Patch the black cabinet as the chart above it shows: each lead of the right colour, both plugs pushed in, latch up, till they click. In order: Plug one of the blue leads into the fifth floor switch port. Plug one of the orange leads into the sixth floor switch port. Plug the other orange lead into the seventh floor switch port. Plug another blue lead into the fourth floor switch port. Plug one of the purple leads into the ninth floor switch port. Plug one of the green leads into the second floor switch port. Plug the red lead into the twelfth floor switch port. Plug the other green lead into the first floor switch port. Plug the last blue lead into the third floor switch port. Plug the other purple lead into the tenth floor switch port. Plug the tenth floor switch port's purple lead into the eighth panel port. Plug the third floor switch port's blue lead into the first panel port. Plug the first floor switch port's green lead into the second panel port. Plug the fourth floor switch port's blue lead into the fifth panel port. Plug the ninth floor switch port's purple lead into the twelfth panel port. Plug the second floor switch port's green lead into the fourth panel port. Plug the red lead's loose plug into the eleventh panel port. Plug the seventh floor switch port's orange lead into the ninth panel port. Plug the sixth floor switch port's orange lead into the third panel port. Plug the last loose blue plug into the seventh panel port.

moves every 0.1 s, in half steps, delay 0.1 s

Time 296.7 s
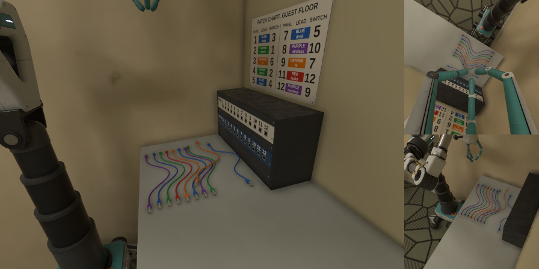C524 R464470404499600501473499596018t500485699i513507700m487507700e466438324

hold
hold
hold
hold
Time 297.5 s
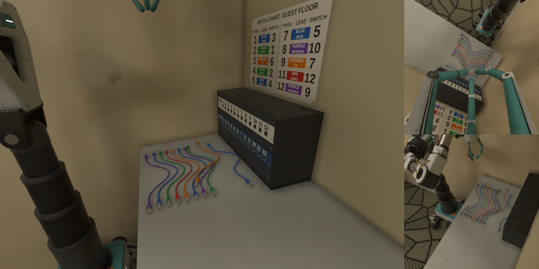C524 R463470407499600500472500596018t500485699i513507700m487507700e465438326

R499504506498504498500
R505518507498510498500e499500492
R511534508497520496500e496496485
R522552505497528494500e493492479
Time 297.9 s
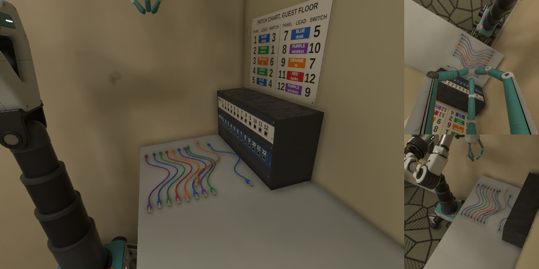C524 R464473408500600499477501597018t500485699i513507700m487507700e465437326

R530568502495538489500e491490475
R537586497496544487500e490490470
R544600488496548487500e488490466
R550612476498552486500e485488460
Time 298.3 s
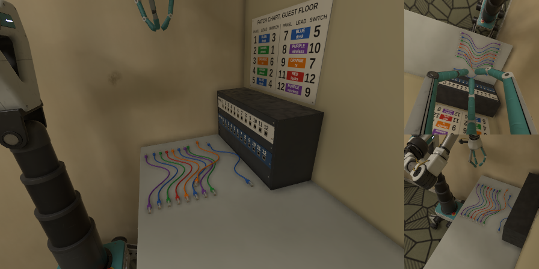C524 R470484408505600496498504600018t500485699i513507700m487507700e464435323

R551620464498554486500e484488455
R551624452498556486500e482488455
R546626439500554488500e480490453
R539622431500552488500e480490453
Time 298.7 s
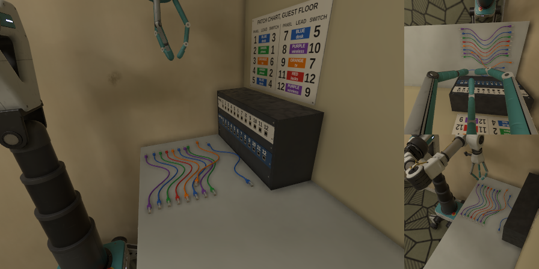C524 R481508400512599491534505594018t500485699i513507700m487507700e461432316

R530616425501548490500e480492453
R520608424503544492500e481494457
R512596427503538494500e481494459
R505582434503534496500e483496463
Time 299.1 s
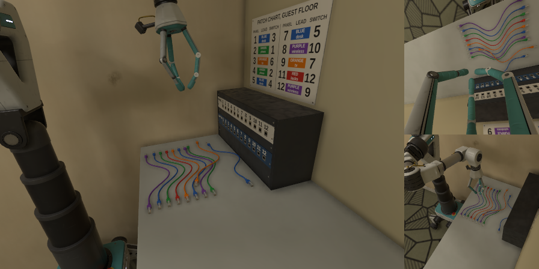C524 R486527386513598489558502582018t500485699i513507700m487507700e458431308

R499566445502528498500e486498470
R495548459502520498500e489500476
R495530473502514500500e492500483
Re496502487
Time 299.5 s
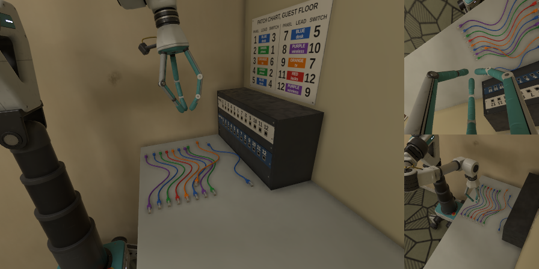C524 R486536379513598488568500573018t500485699i513507700m487507700e456430305

R497502496
hold
hold
hold
Rt500486500i492496500m508496500
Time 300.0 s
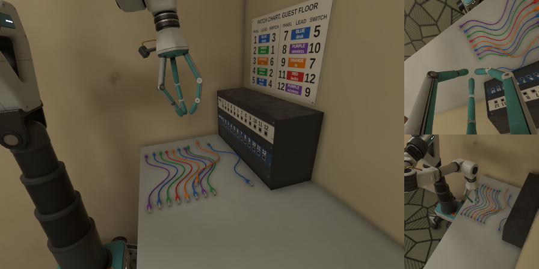C524 R486538377512599488570500572018t500485699i513507700m487507700e455430304

hold
hold
Rt500498500
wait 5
R513516508499500496500e518534502
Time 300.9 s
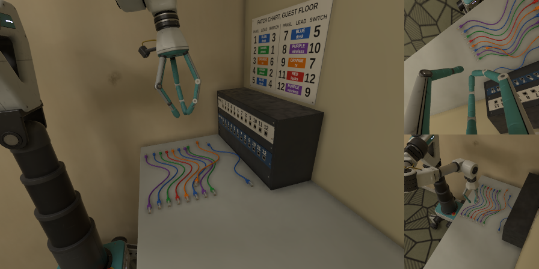C524 R486538377512599488569500572016t500471700i506504700m494504700e455430304

R531536512497502494500e529548510
R554562519493504491500e542562530
R569578525493504491500e549576543
R575588528491506489500e550580553
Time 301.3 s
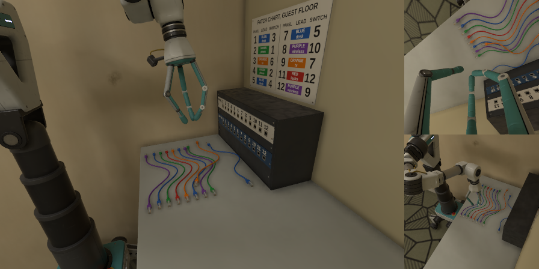C524 R494546380516598485571500571016t500471700i506504700m494504700e462439309

R577590528492506487500e543574554
R577590528492506487500e539580556
R577590528492506487500e535586555
R579590529492506487500e531586558
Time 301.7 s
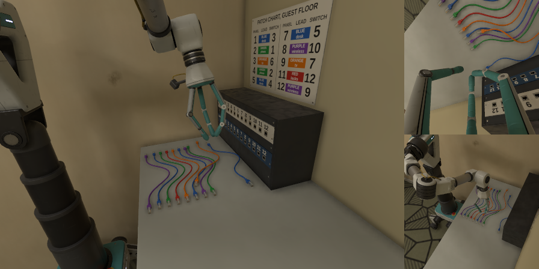C524 R508562384521596479573499568016t500471700i506504700m494504700e469453320

R579590529494506487500e526580566
R579590529494504487500e521574573
R577590528492504487500
R579590529492504487500
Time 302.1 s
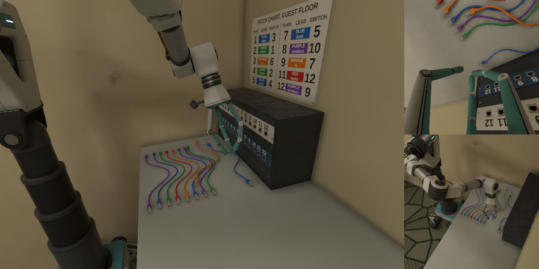C524 R522578388526593474575497566016t500471700i506504700m494504700e473465333

R575586526492506487500e505600571
R564572520493504489500e500594559
R546554516495504491500e496572546
R527530510
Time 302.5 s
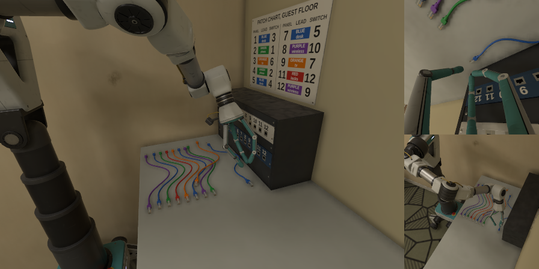C524 R534591392530590469577496563016t500471700i506504700m494504700e473480344

hold
hold
hold
hold
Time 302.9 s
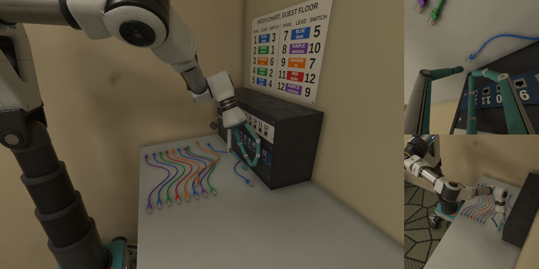C524 R536593392531590468577495563016t500471700i506504700m494504700e473482346

R498524500500504500500
R496548499502508500500
R496566499502508500500
R496562499502506500500
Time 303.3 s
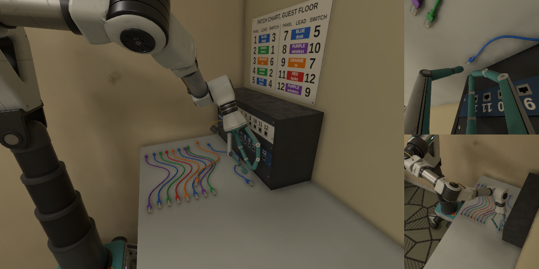C524 R536600392530590468580495560016t500471700i506504700m494504700e472487348

R496540499
R496518499
hold
hold
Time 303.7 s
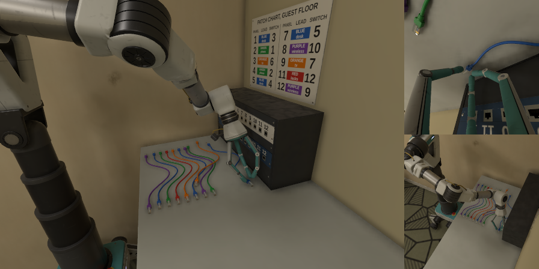C524 R536605392530590468580495559016t500471700i506504700m494504700e471491349

hold
R498504502
R498512502500502500500
R498518502
R498516502e496512514
R498510502
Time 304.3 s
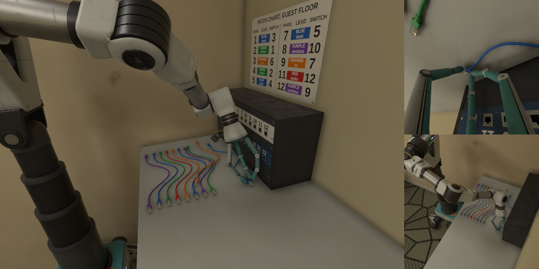C524 R536607392529590468581495559016t500471700i506504700m494504700e471493350

hold
hold
Ri501499500
Rt500501500
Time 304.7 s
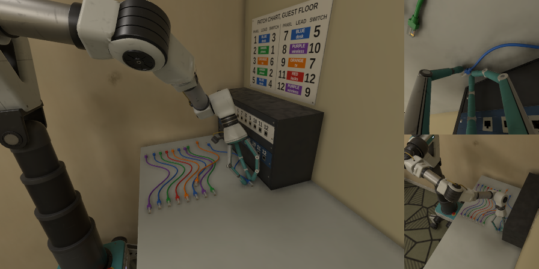C524 R536608392529590468581495559016t500471699i505503699m494503700e471493351

hold
Rt500505500i497498500m504498500
hold
Rt500505500
Rt500505500
R496502499t500505500
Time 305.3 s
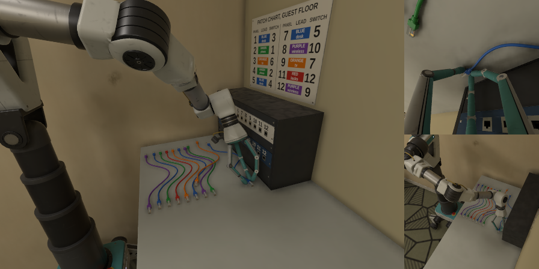C524 R536608392529590468581495559011t500475699i504502700m494502701e471493351

Rt500501500m505498498
Rt500504499i492496497m510495496
Rt500508497i487493494m515492493
Rt500510497i485492493m517492492
hold
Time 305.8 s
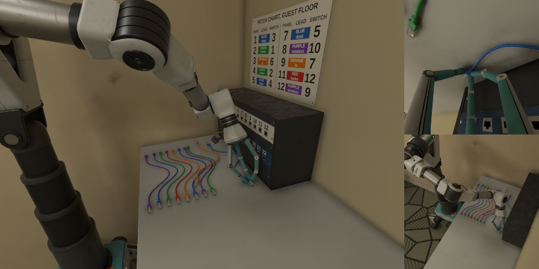C524 R536608392529590468581495559007t500479699i503502699m495501700e471493351

Ri485492494m517492493
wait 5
R498494500
R496486499
R489468494
R478454487500504500500t500506499i489495496m512495495
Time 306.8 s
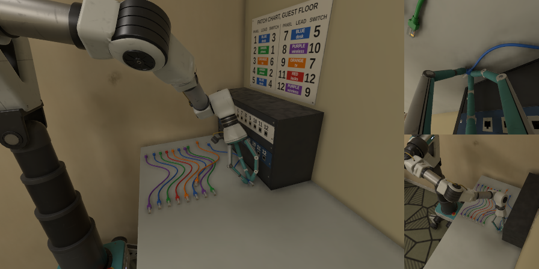C524 R536608392529590468581495559007t500479699i504501700m496500700e471493351

R458456464500512500500i489495495
R443474442500520500500
R439498429498524500500t500506498e499500427
R446514432498522500500e496520439
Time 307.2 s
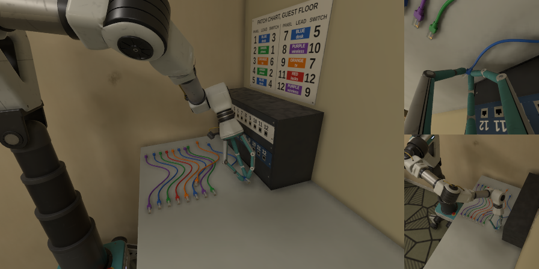C524 R530602387528590467584495554007t500478699i504501700m496500700e473487342

R462530455498516500500
R481536477
R491528495
R496514501
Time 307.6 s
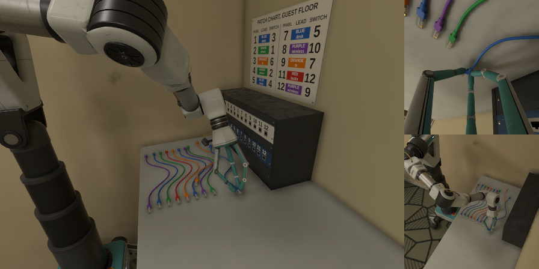C524 R523606377524590463589495545007t500478699i504501700m496500700e472490334

hold
hold
hold
Rt500495500i501502500m499503500
hold
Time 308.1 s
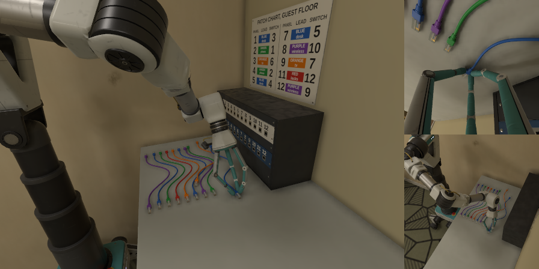C524 R523608377524590463589495545008t500478699i504501700m496501700e472492335

Rt500495500
Rt500497500
hold
Ri501500500
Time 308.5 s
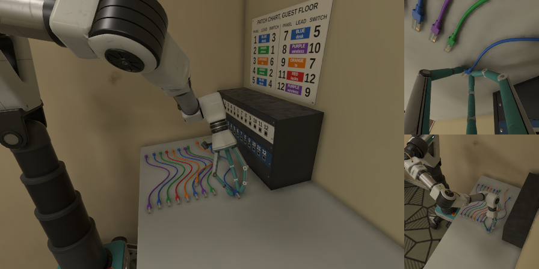C524 R523608377524590463589495545015t500473699i506503699m494503700e472492335

Rt500501500
hold
Ri501501500
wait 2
R498474502m500500499
R497454504500498500500i499500500
R494444513500488500500t500499501
R489454523500476500500
